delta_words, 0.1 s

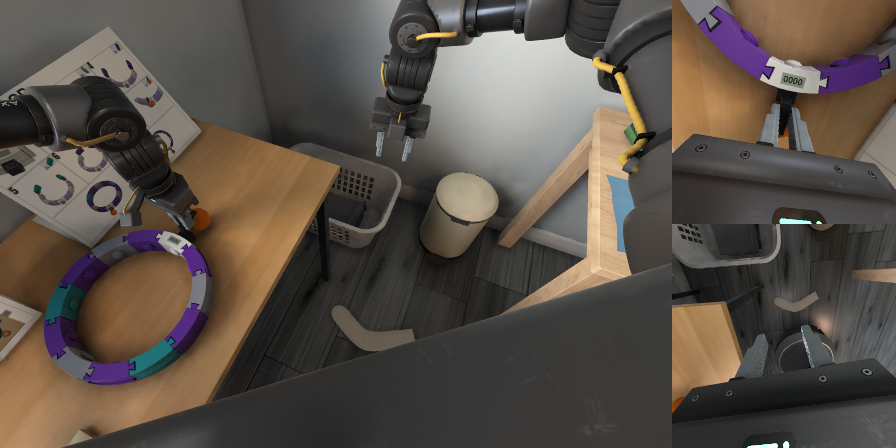R 127 527 518, 0 100 0, 97 0 -25, 48. L -330 588 374, -1 100 0, -90 -1 43, 14. Head -16 58. Camera 656, 0 85 53, 100 0 0

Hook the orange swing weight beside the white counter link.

R right 0 tipaway 0 L down 10 tipaway 0 close 14 E500500
